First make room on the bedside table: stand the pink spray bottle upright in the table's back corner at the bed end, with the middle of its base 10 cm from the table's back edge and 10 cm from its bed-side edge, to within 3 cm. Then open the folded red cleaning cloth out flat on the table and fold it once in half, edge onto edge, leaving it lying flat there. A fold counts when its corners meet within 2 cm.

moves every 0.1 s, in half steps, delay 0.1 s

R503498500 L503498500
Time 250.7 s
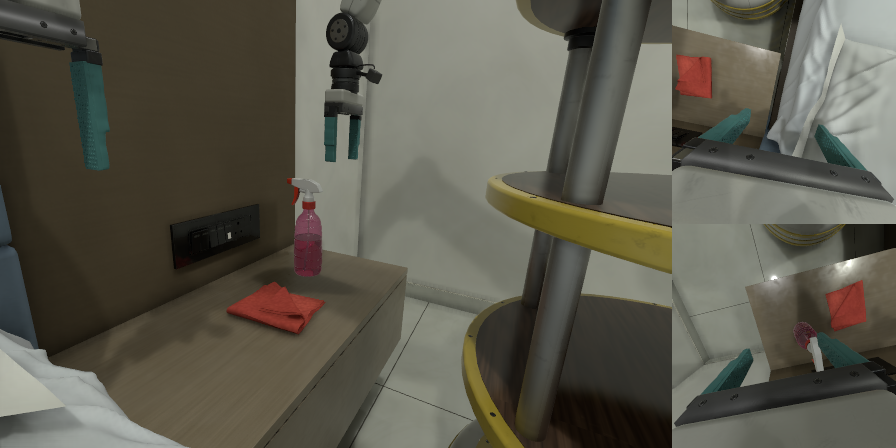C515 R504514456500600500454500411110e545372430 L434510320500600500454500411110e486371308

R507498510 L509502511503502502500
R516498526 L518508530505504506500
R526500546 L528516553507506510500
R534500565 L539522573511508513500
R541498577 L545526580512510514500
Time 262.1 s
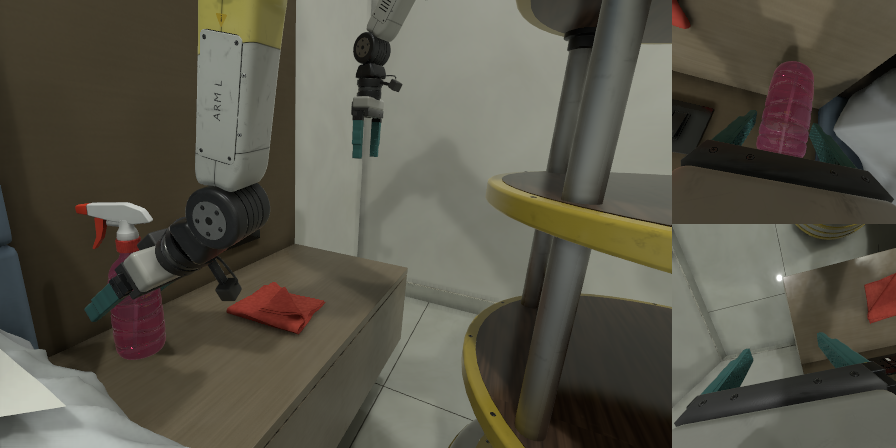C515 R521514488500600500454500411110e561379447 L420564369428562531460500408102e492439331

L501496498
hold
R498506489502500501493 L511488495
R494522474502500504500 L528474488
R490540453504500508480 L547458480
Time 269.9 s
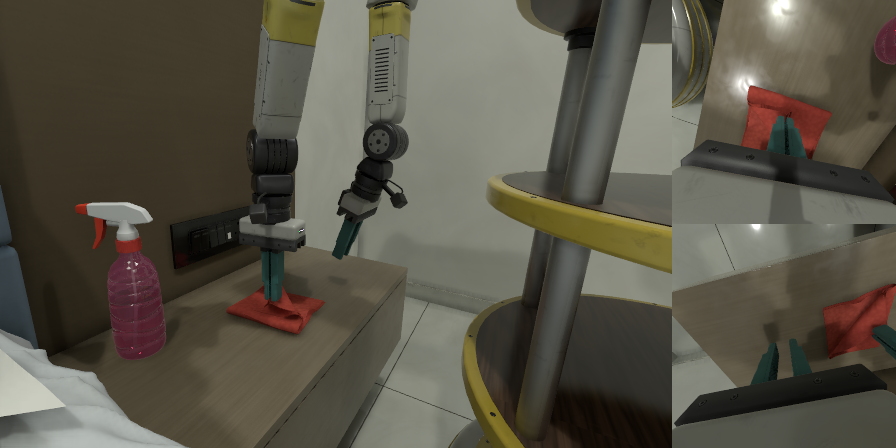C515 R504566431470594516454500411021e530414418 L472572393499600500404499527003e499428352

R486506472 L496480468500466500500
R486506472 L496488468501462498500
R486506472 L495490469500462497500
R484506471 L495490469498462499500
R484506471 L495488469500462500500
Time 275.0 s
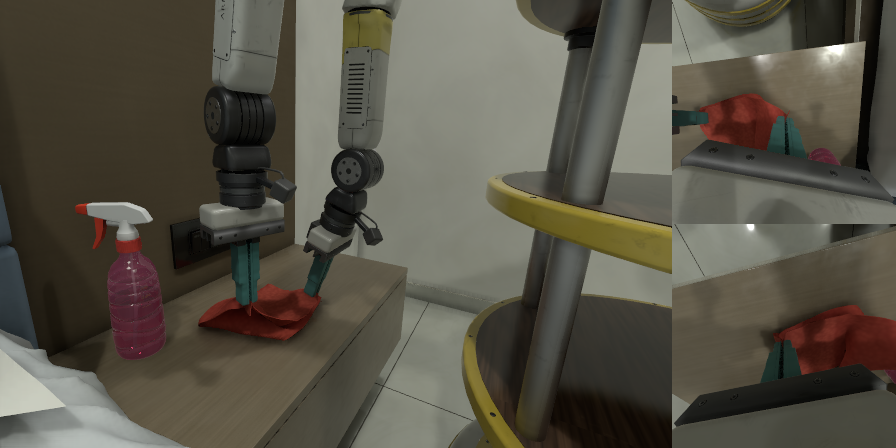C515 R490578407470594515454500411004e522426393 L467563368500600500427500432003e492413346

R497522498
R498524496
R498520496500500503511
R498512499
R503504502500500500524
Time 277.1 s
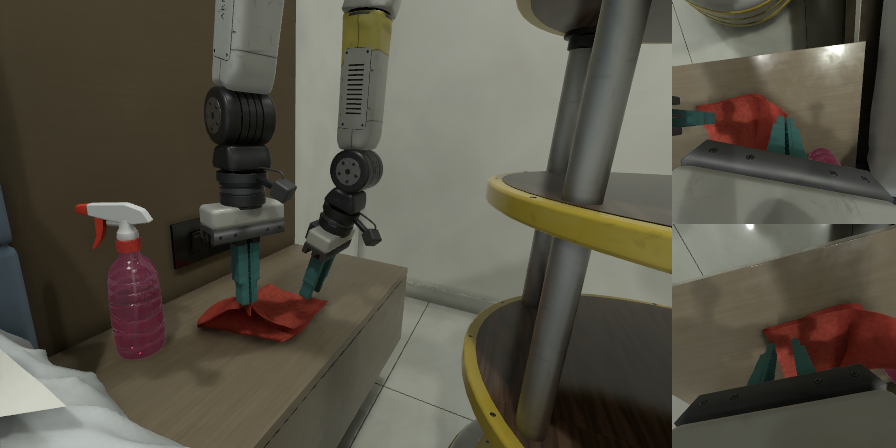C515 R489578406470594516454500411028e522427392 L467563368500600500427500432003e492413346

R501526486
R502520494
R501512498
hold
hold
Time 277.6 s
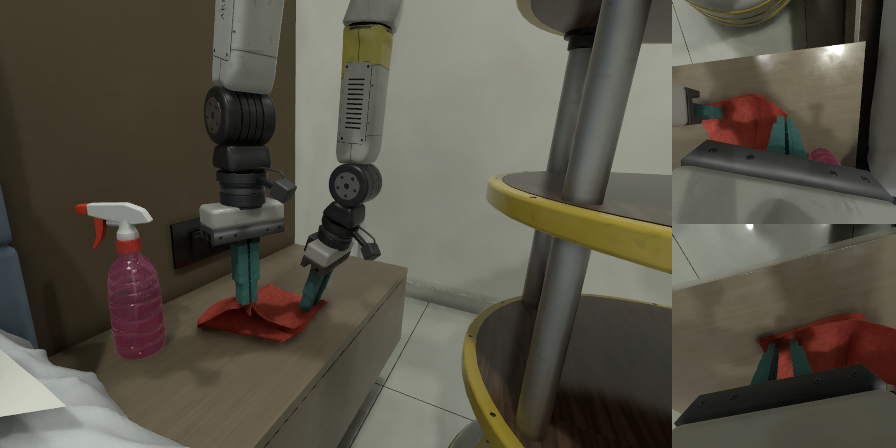C515 R489583404470594516454500411022e522432389 L467563368500600500427500432003e492413346

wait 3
R501498498500500500490
R504496498500500500490
R504498498500500500490
R503498500500500500490
R503498500500500500494
R503498500500500500494
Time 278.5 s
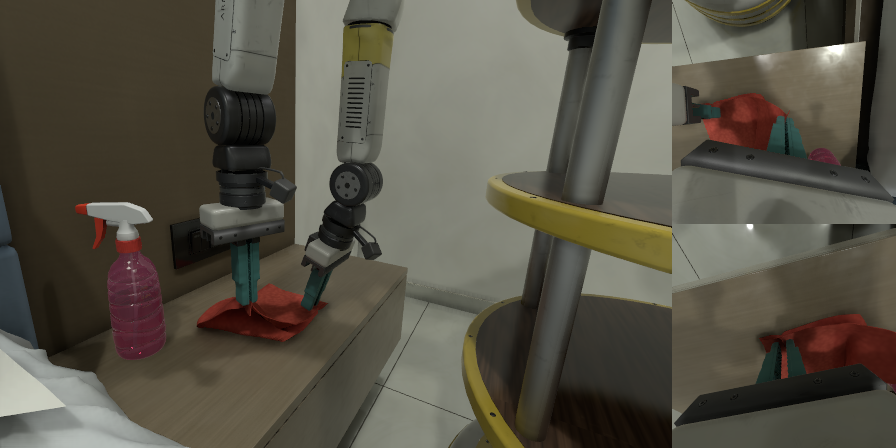C515 R489583404470594516454500411012e522432389 L467563368500600500427500432003e492413346

R501498498500500500494
R500496500
R499486502
R499476502
R497474500
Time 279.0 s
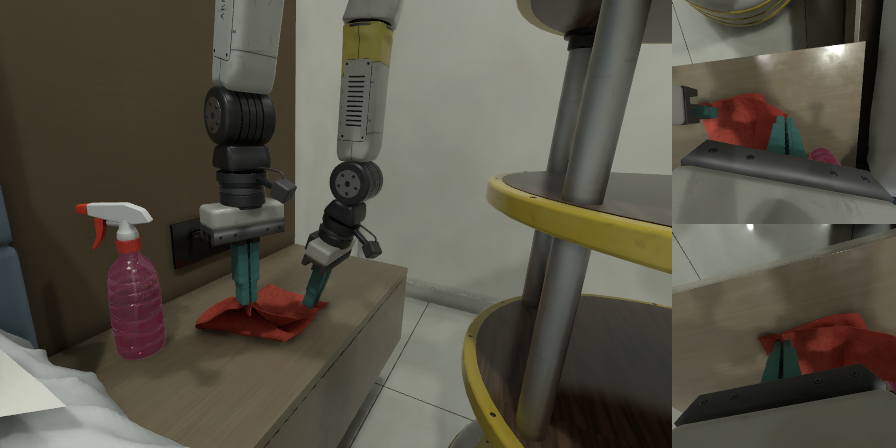C515 R489582404471594516454500411003e522430389 L467563368500600500427500432003e492413346

R500478500
R500486500
hold
hold
R502482514500500500497 L503488510500492503505
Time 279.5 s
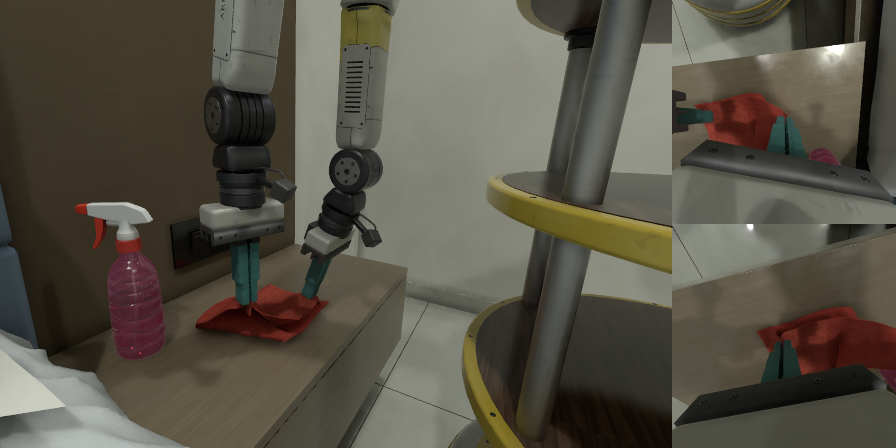C515 R489577404470594515454500411003e521426390 L467563368500600500427500432003e492413346

R505462531 L503476520502486504500
R506442546 L505462531505482506500
R508430553500500500505 L507454535507476508500
R508422560 L506450539506474509500
R505420561500502500500 L503450540506474509500
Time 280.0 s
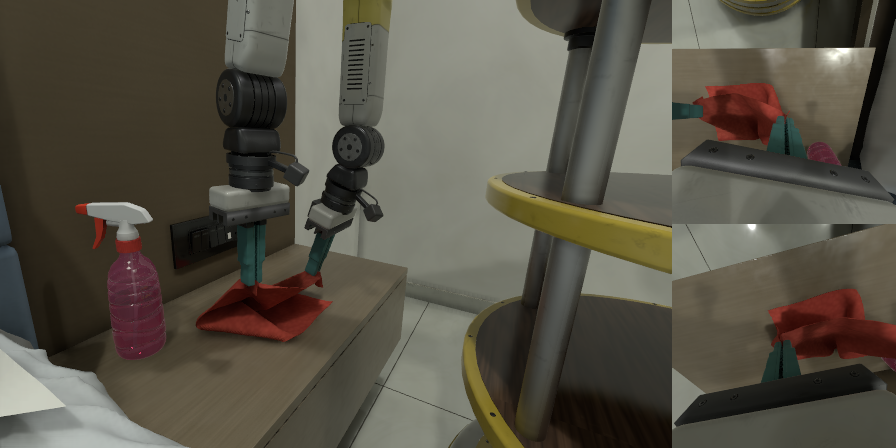C515 R490566413470594516454500411002e521414398 L468556374495600503437500423003e495405352

R495420558 L493446540506478509500
R483420554500500500500 L481442540506482509500
R468422551 L464438538506488509500
R454424543 L452436535506492509500
R443426538 L445436534506496509500
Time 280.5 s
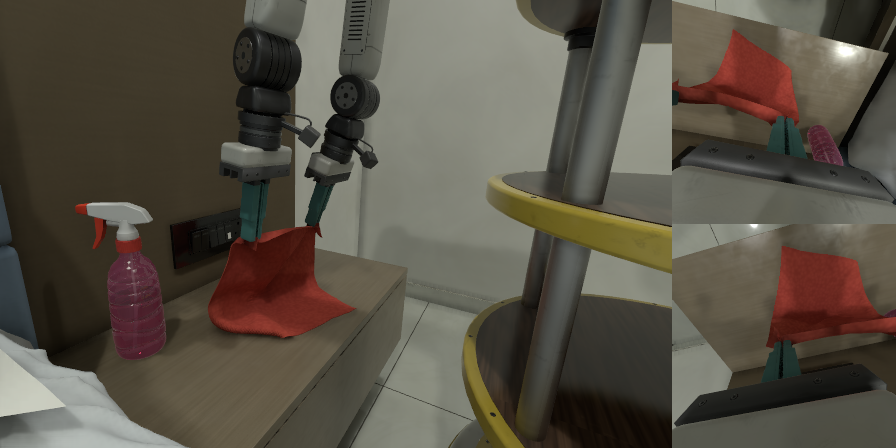C515 R485543430470594516454500411003e526391410 L463539386485599508453500412003e502390360

R438428534 L439438532506498509500
R436430533 L436438533506500509500
R435430532 L435436532506500509500
R435428532 L438436531504500508500
R438430531 L438436531503500510500
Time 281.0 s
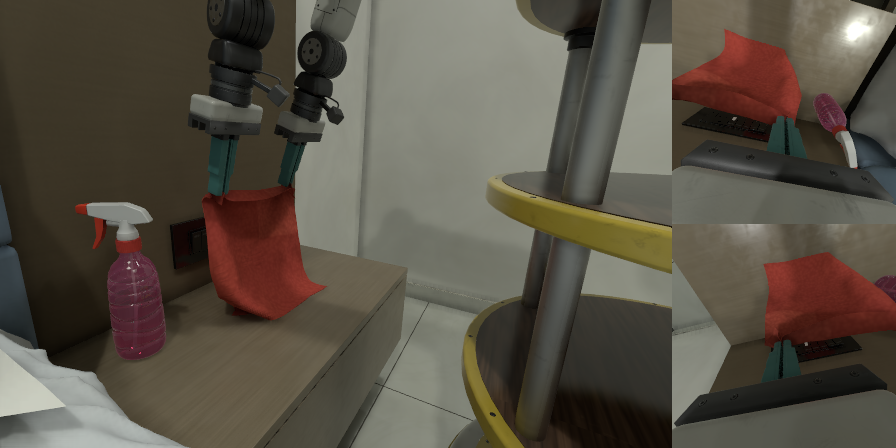C515 R470525438470594516454500411003e527383408 L448524394478597512454500411003e502384358

R440432531 L440440531505500511500
R444438529 L444444529506500509500
R457452521 L457456521504500505500
R471466513 L472470514502500504500
R485482507 L487484508
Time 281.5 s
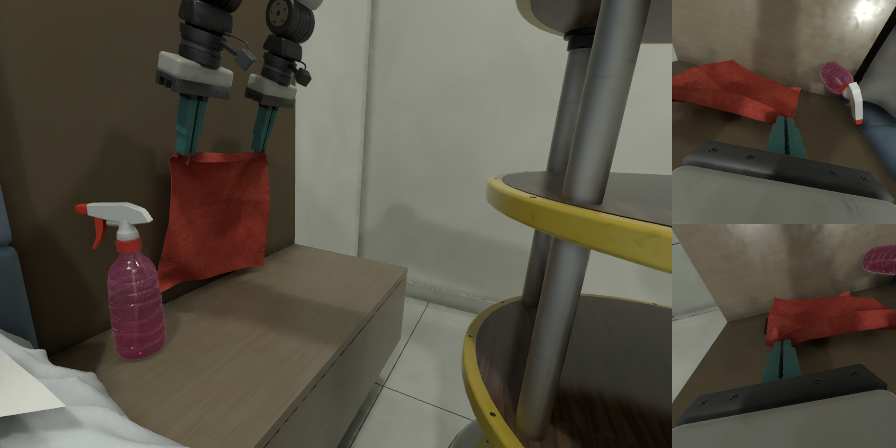C515 R454509446471594515454500411003e528379407 L432509402471594515454500411003e502380356

L496492502
hold
hold
hold
hold
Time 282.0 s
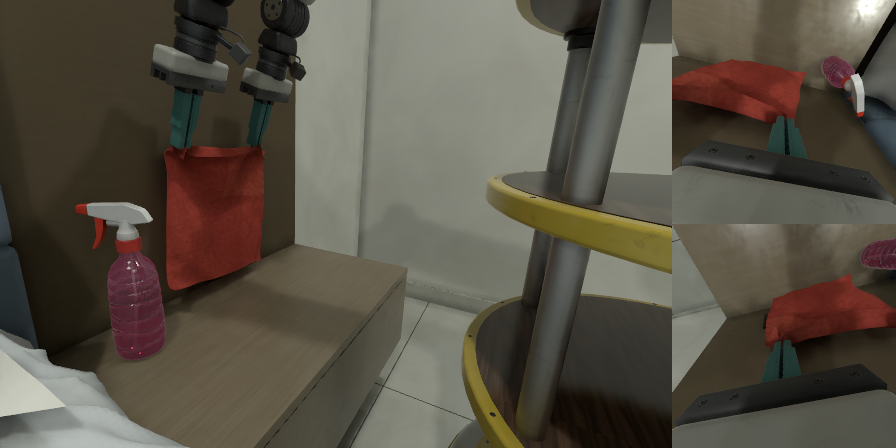C515 R452507447470594516454500411003e528379407 L430507403470594516454500411003e502380356

hold
R504498498
hold
hold
hold
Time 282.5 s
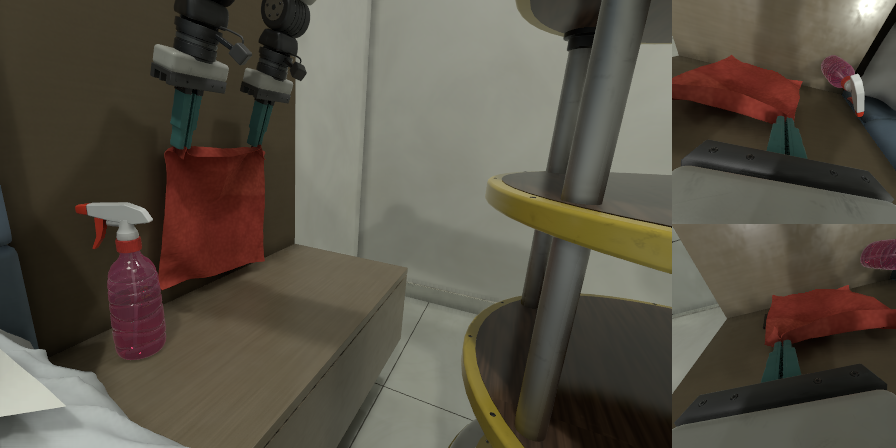C515 R453507447470594516454500411003e528379407 L430507403470594516454500411003e502380356

hold
hold
hold
hold
hold
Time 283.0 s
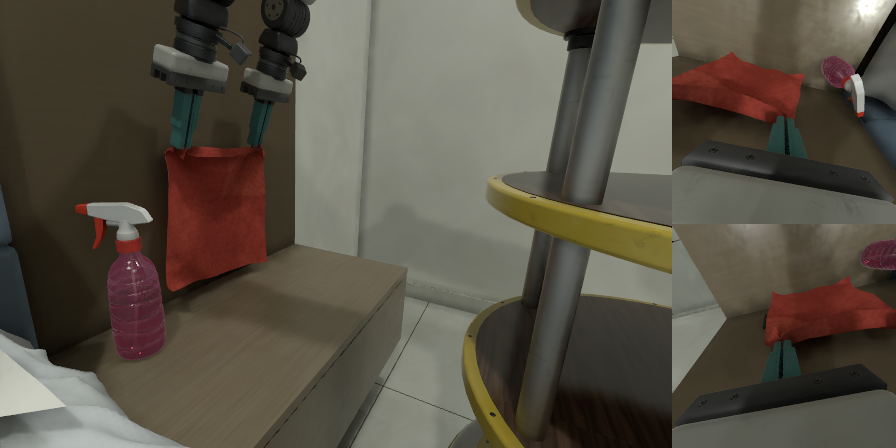C515 R453507447470594516454500411003e528379407 L430507403470594516454500411003e502380356

hold
hold
hold
hold
hold
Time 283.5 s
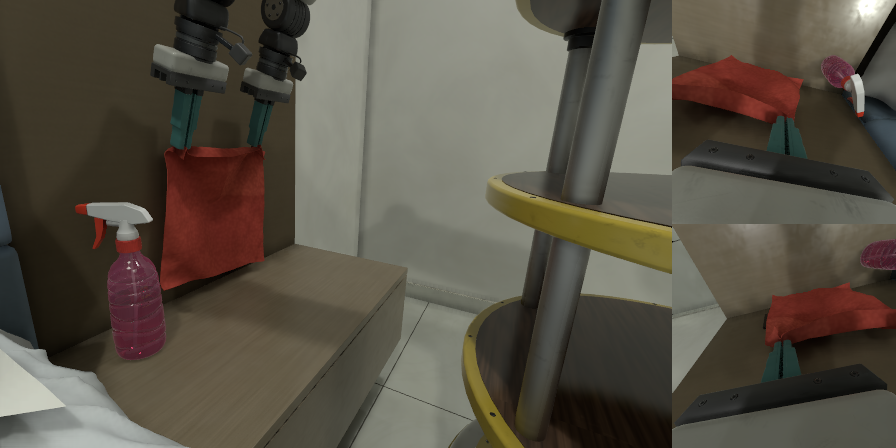C515 R453507447470594516454500411003e528379407 L430507403470594516454500411003e502380356

R507520498 L506522495
R516544492 L516544492
R539554481498500496500 L537554480498500496500
R560552469496500492500 L560552469496500492500
R575548461494500488500 L575548461494500488500
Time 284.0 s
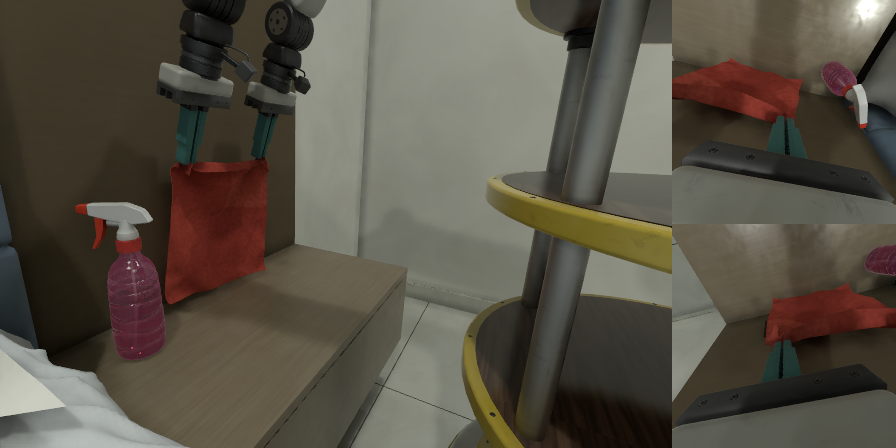C515 R457515445472595515454500411003e527383408 L434515401471595515454500411003e502384357

R581548457494500488500 L581546460492500487500
R574554460494500491500 L574556463492500487500
R568566465494500491500 L565568466494500488500
R561574470496500492500 L561576468495498489500
R558576471498500493500 L560576469495498489500
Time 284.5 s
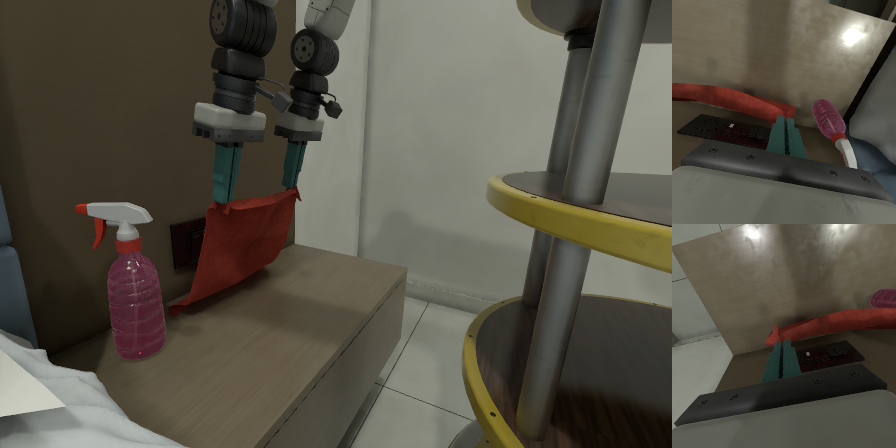C515 R476530435481598510454500411003e527386408 L453531391482598509454500411003e502388359

R557578470496500495500 L557576472495500489500
R556578471496500495500 L556578471495500489500
R557576470496500495500 L556578471494500491500
R557576470499500494500 L557578470496500492500
R557576472499500494500 L557576470497500490500
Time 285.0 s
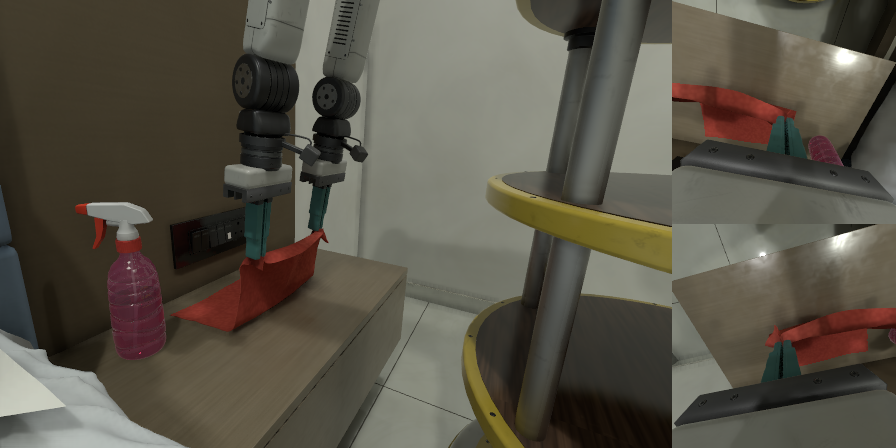C515 R491552427486599507454500411003e525400410 L469553383492600504454500411003e501403360

R556574471496500495500 L554576470495500489500
R556566471495500494500 L553570472496500492500
R553558475496500492500 L552560473498500496500
R549544477496500492500 L550550472500500497500
R548532478494500491500 L546542474
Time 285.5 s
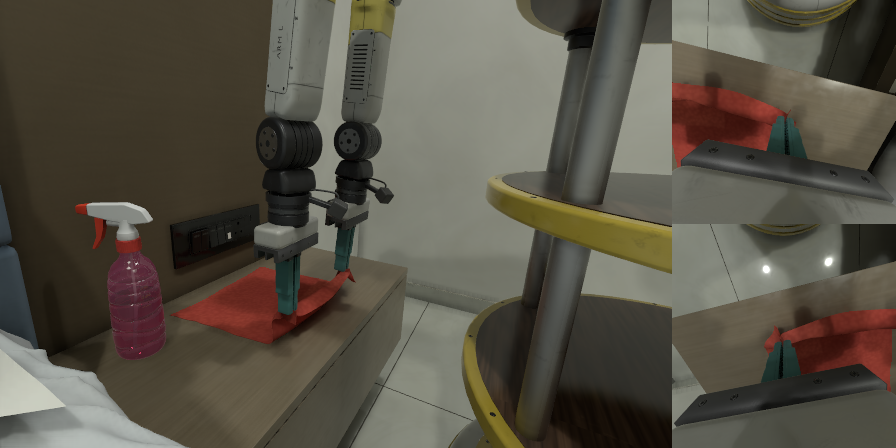C515 R508573419494600503454500411003e526419410 L485574375499600500454500411003e503422359

R544526480495500489500 L541534478
R536526482497500490500 L536530482
R519526487 L521524491
R505524494498500499500 L508516499
R496522495 L500512507
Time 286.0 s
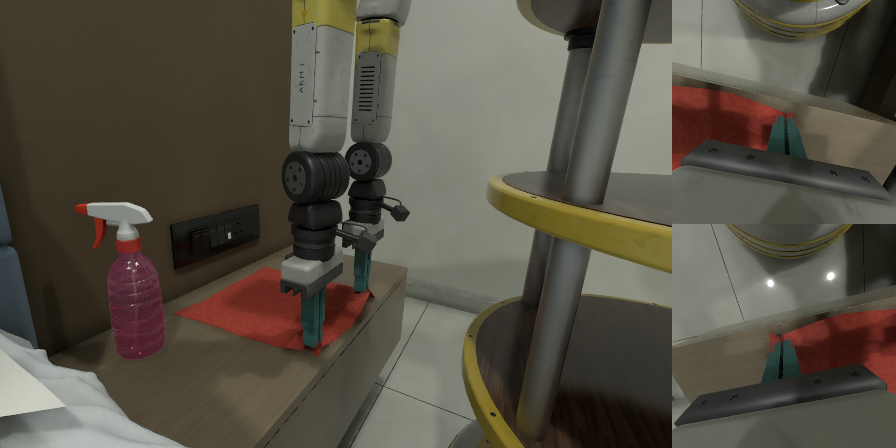C515 R516580414500600500454500411003e527424408 L493582370500600500454500411003e505427360

R495520496500500500510 L500510507500500500510
R497512498 L502506501498500499509
R500502500500500500521 L500502500500500500521
R503500502 L500502497
R502500504 L498502496
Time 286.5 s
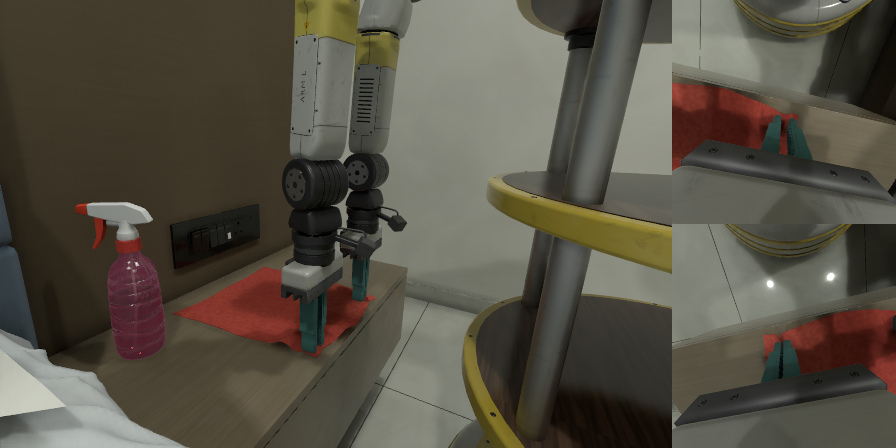C515 R516584414501600500453500411019e528429408 L493584371500600500454500411012e505430360

R502498504 L498502493
R504498505 L497502490
R504498508 L497502490
R504498508 L497502490
L497502490
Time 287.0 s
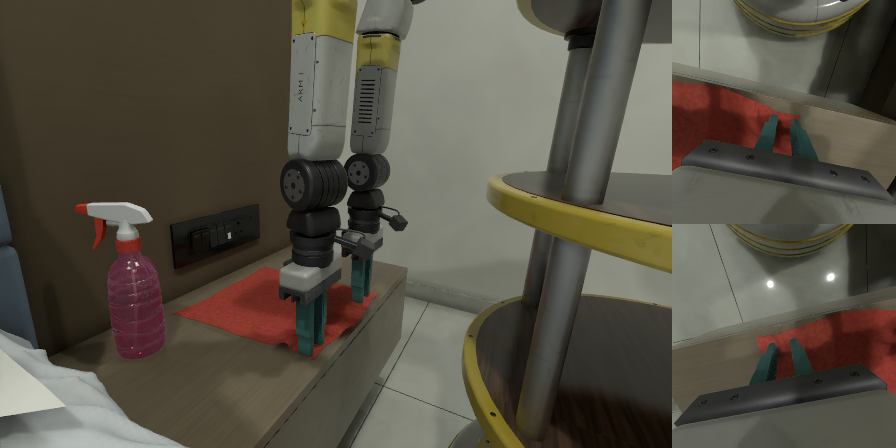C515 R516584415501600500454500411024e528429409 L493584370500600500454500411023e505430359

R503496502500500500497 L498498493500500500497
R504484501 L500486493
R504472501 L502474494
R506468499 L504470495
R506472499 L502472497
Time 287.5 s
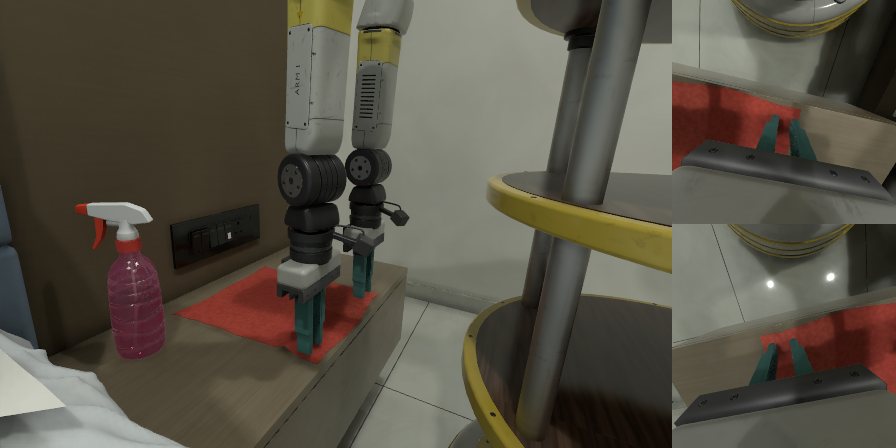C515 R517580416501600500453500412021e528424411 L492581368500600500454501411020e503425359

R503484500 L501484498
hold
L501498498
hold
hold
hold
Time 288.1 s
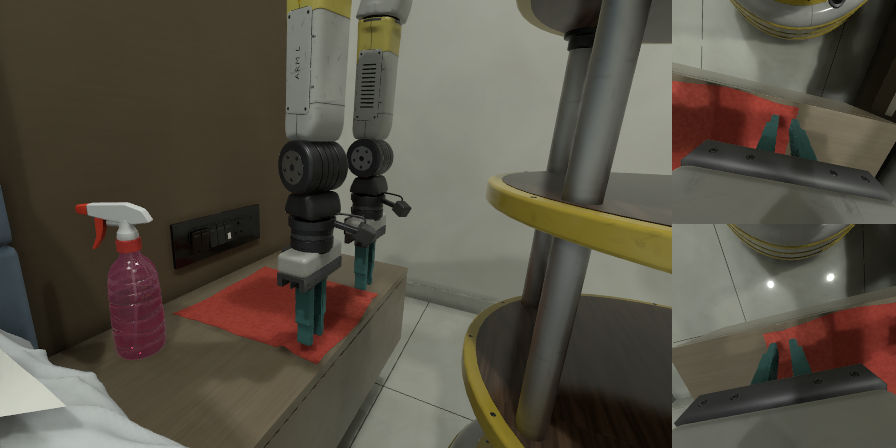C515 R517578416501600500453500411021e528422411 L492578368500600500454500411020e503423359

R512508504 L506510495
R520520510 L511520488
R522524511 L511524488
R517524507 L507524490
R510522503 L505522494
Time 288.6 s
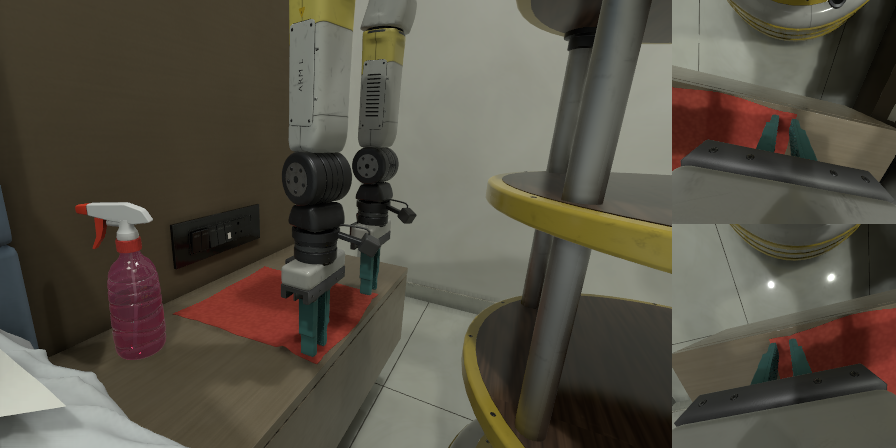C515 R522583418501600499454500411021e530427414 L495583366500600500454500411020e503428358

R502514501502500501496 L501516498499500502496
R501506498
R500502497 L502508501
L503508502
R499502494 L505508504500500500496
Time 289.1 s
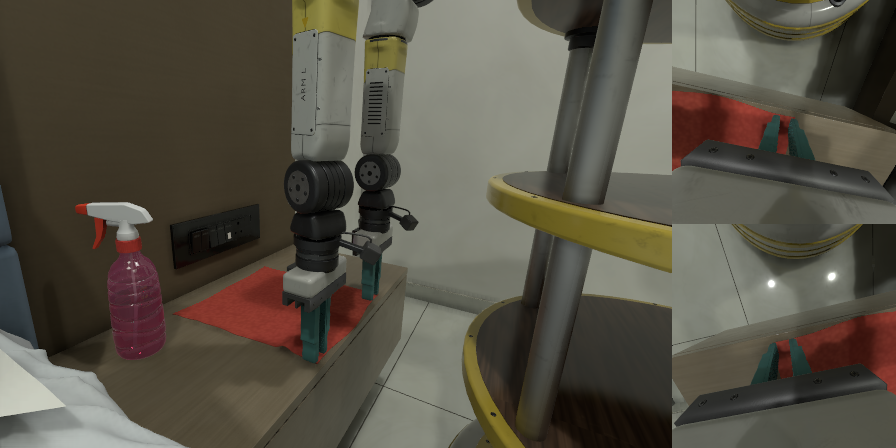C515 R522585418500600500454500411017e530429413 L495585366500600500454500411016e504429359

R499502494500500500496 L505508504
R499502492 L505506504500500500497
R500502493500500500497 L505506504
R499502494 L505508504500500500497
R501502496500500500497
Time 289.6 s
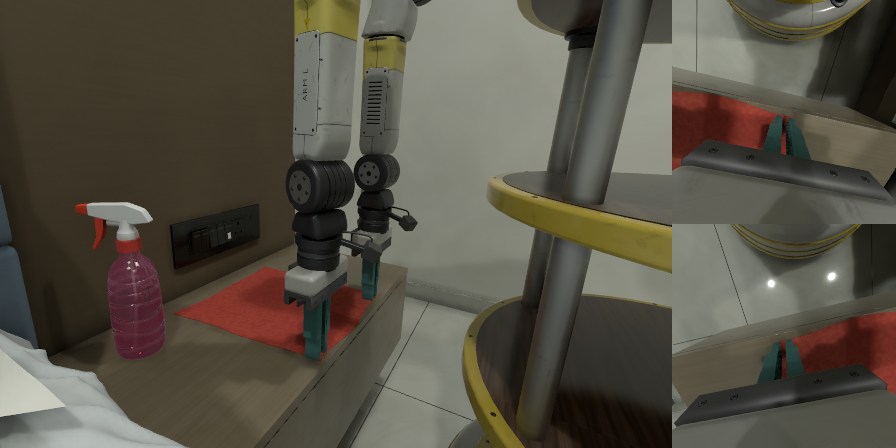C515 R521585417500600500454500411010e530429412 L495585367500600500454500411004e505429359

R501498496 L505504504500500500497
R500484497500500500497 L503490502
R500470500 L502474501
R500464500 L500464500
R500466500 L498466499
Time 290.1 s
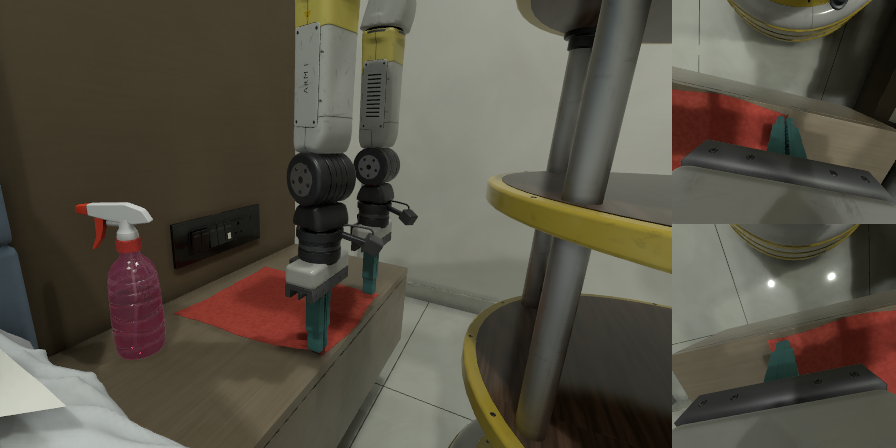C515 R521580417500600500454500411000e529426412 L495581368500600500454500411003e505427360

R500480500 L498480499500500500505
hold
hold
hold
hold
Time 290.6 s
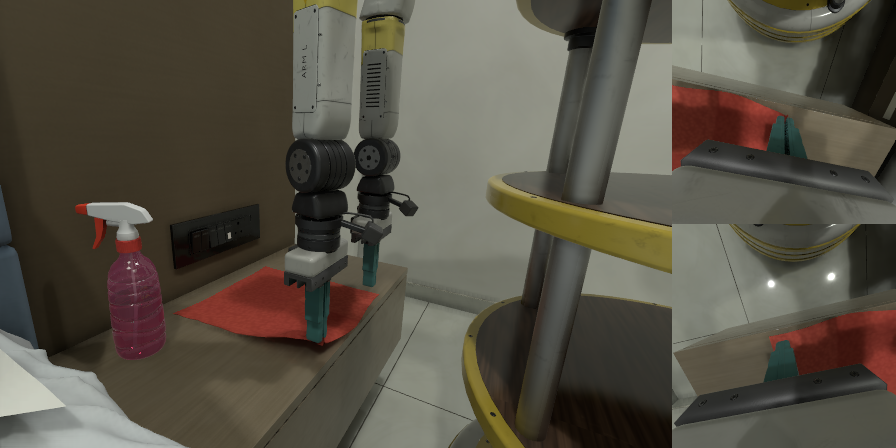C515 R521577417500600500454500411000e528421413 L495578368500600500454500411003e504422361

hold
R500500500500500500521
R500502500
R501502498
R503506500
R508520503
R512534507
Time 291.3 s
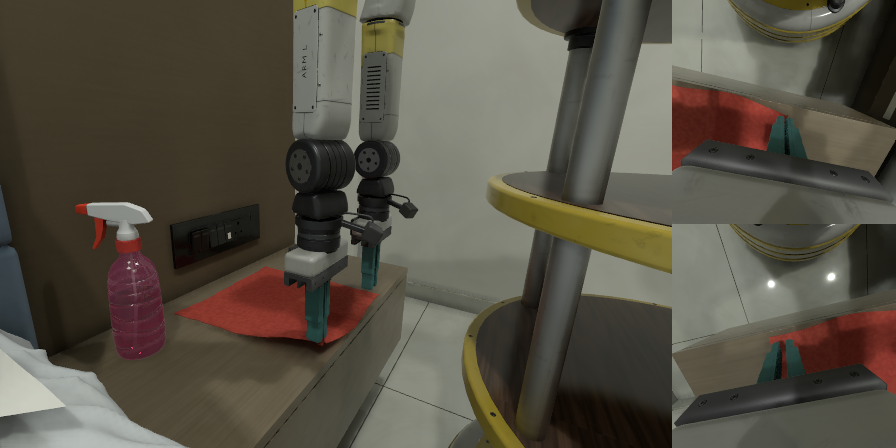C515 R521579417501600500454500411020e528422412 L495578368500600500454500411003e504422361

R508532506
R503524502500500500496
R501512498
hold
R501506496500500500496
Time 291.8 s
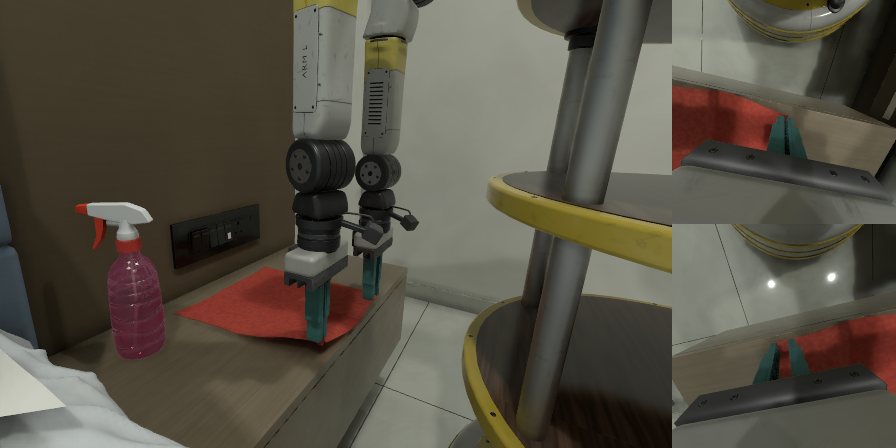C515 R522585418501600500454500411017e530429413 L495578367500600500454500411003e504422361

R499506494
R499506494500500500496
R500506493
R500506493500500500497
R499506492
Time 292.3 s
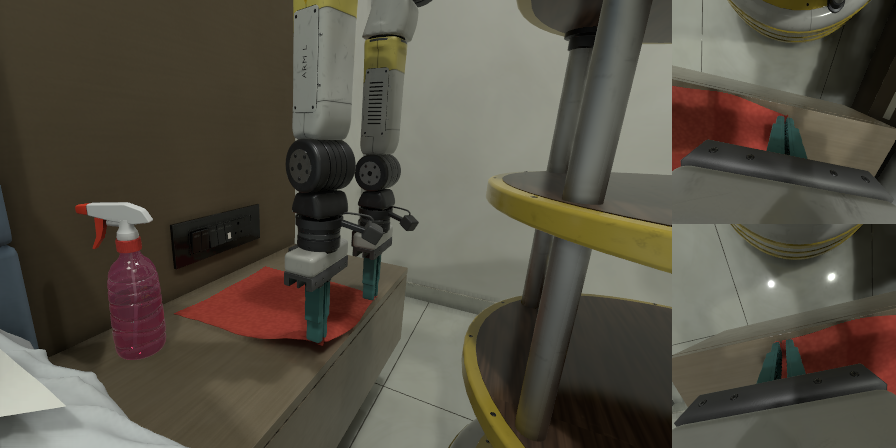C515 R522585417500600500454500411006e530429412 L495578368500600500454500411003e504422361

R500506493500500500497
R500502493
R501488496
R501470498
R499462502
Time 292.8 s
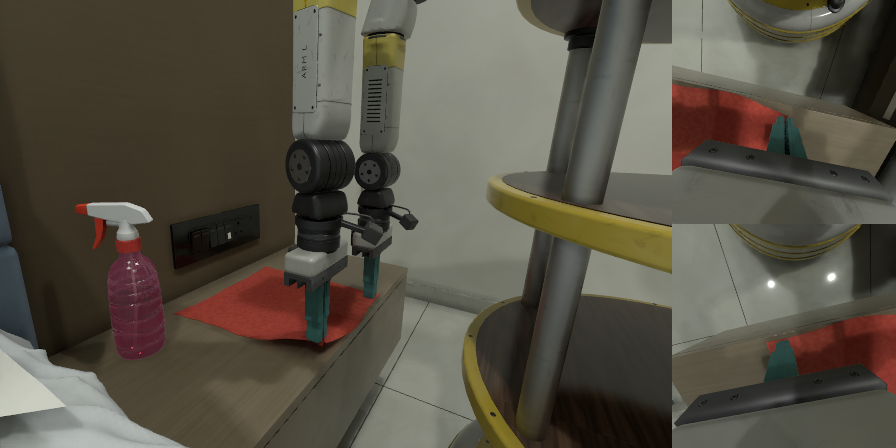C515 R521583417500600500454500411000e529428412 L495578368500600500454500411003e504422361

R499466502
R500480500
hold
hold
R501500498500500500523
R500502500
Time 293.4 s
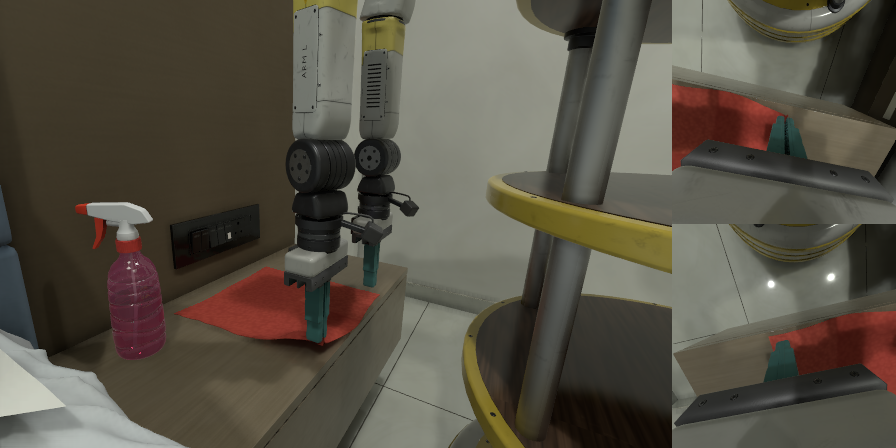C515 R521577417500600500454500411000e528422413 L495578368500600500454500411003e504422361

R500504500
R503506500
R506518505
R509532509
R508532506
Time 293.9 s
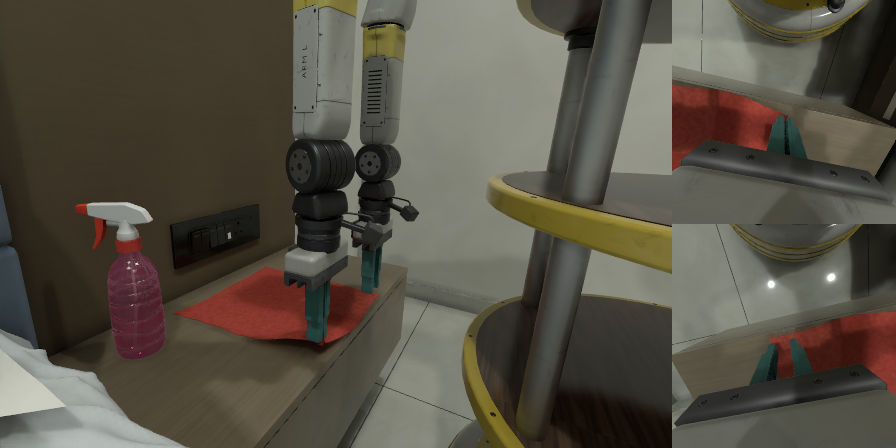C515 R522581418501600500454500411023e529424413 L495578368500600500454500411003e504422361

R503524502
R500512500
hold
hold
hold
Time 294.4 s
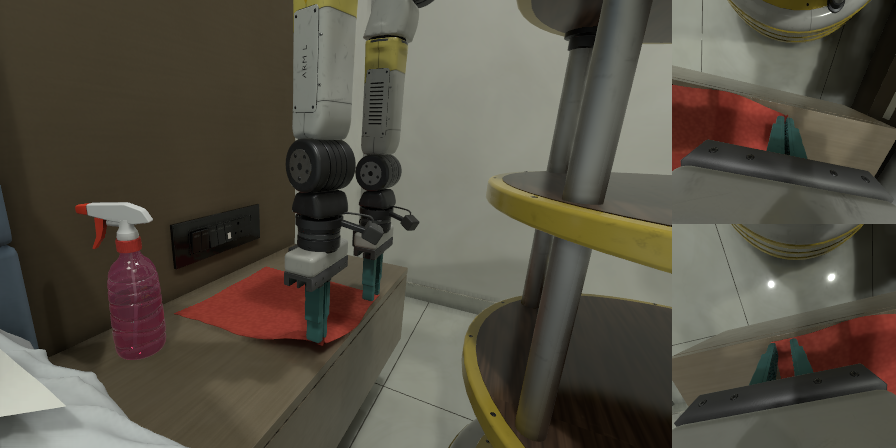C515 R522585418501600500454500411023e531429414 L495578368500600500454500411003e504422361

R501506498500500500492
hold
hold
hold
R501506498502500501494
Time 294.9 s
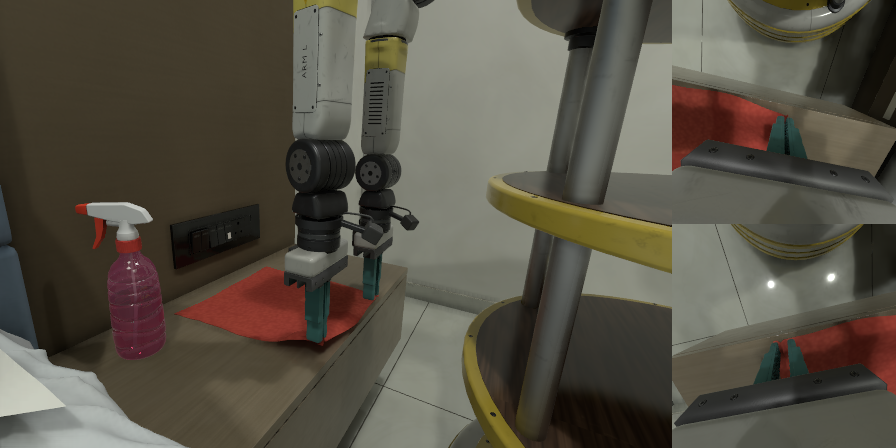C515 R522585418501600499454500411016e531429414 L495578368500600500454500411003e504422361

hold
R501506496500500500495
R499506494500500500495
R500506493
R500506493
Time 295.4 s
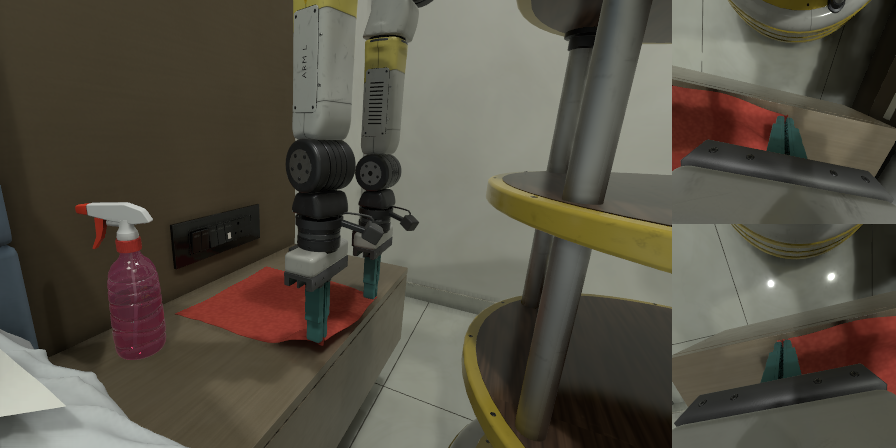C515 R522585418500600500454500411003e530429413 L495578368500600500454500411003e504422361

R500506493
hold
R500506493
hold
hold
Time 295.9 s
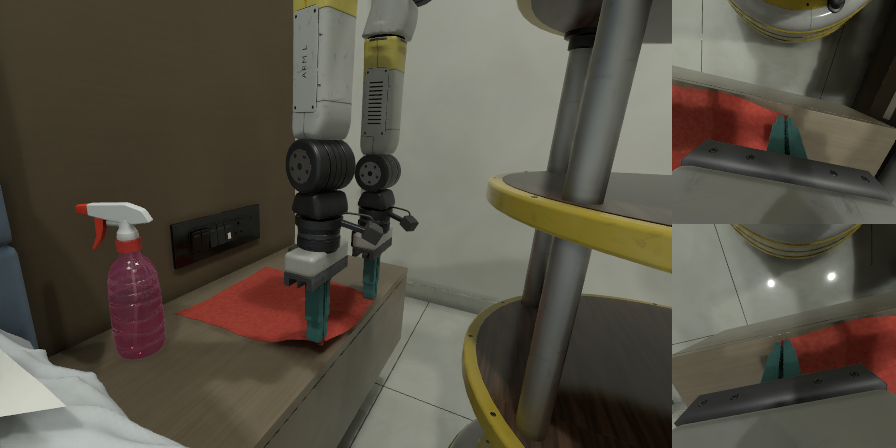C515 R521585417500600500454500411003e530429412 L495578368500600500454500411003e504422361

hold
R501488496
R500470497
R497464500
R500468500
R501480498
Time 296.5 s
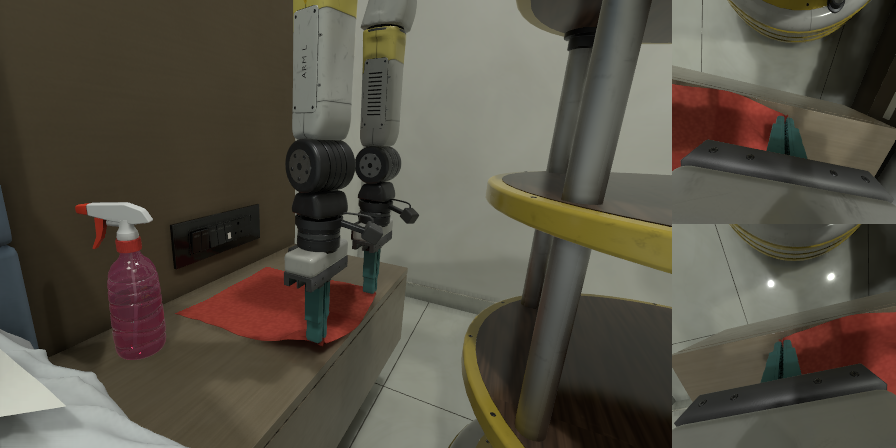C515 R521580417500600500454500411003e529424413 L495578367500600500454500411003e504422361

hold
hold
hold
R502474501 L501474498
R503446500 L501446498502500501500
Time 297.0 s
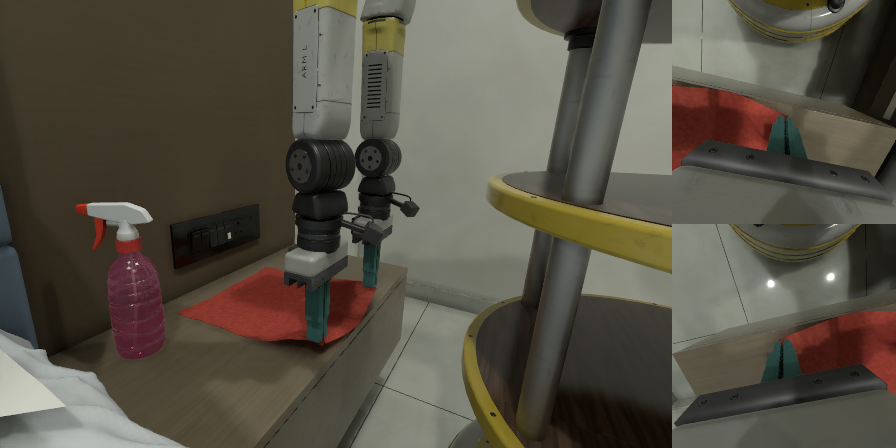C515 R521577417500600500454500411003e529422413 L495577367500600500454500411003e504422361

R501420498502500501500 L503422500500500503500
R502406497502500501500 L504406498
R501396498500500503500 L504396498500500503500
R504394498500500503500 L504394498
R504394498502500501500 L505394496502500501500
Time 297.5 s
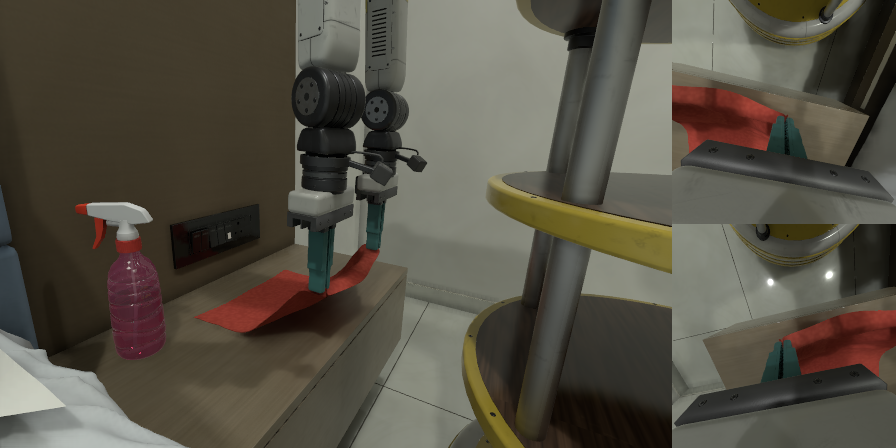C515 R521553417498600501454500411003e527400414 L496553367497600501454500411003e504400363

R504394498502500501500 L505394496502500501500
R504394498502500501500 L504394498
R504394498502500501500 L504394498500500503500
R502396497500500503500 L504396498
R501402498500500503500 L504402498500500503500
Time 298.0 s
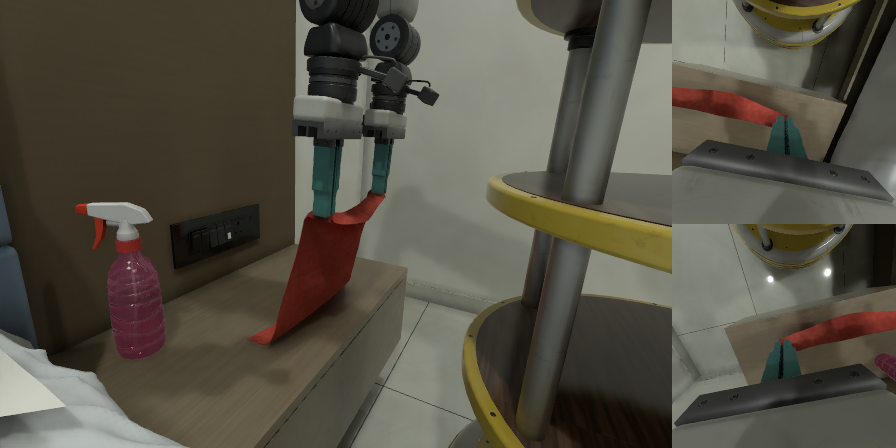C515 R522521416495600502454500411003e534365410 L497521367495600503454500411003e510366358

R495430504502500501500 L496430502
R482466507502500501500 L482466507
R457508521 L456508523
R432534535 L432536535502500501500
R421544541 L421542541
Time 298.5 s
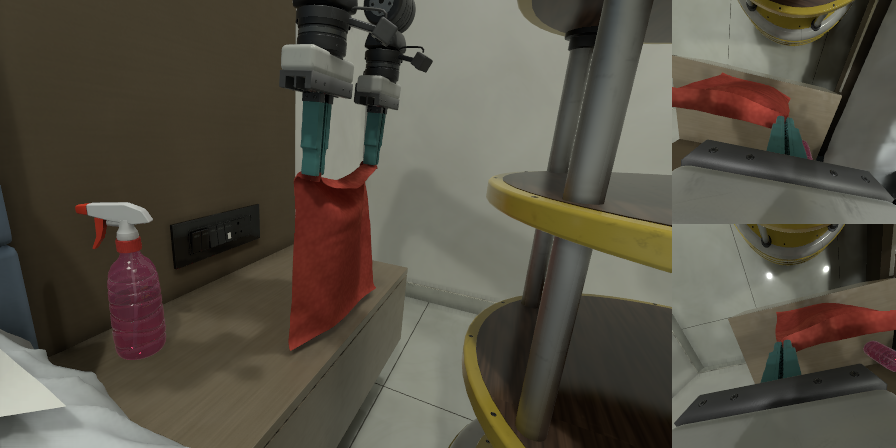C515 R515514420494600503454500411003e537358408 L490514370495600503454500411003e512359356

R418542541 L418540541
R425550539 L423550541
R430564535 L430566535
R438576531 L438576531
R443580530 L443580528
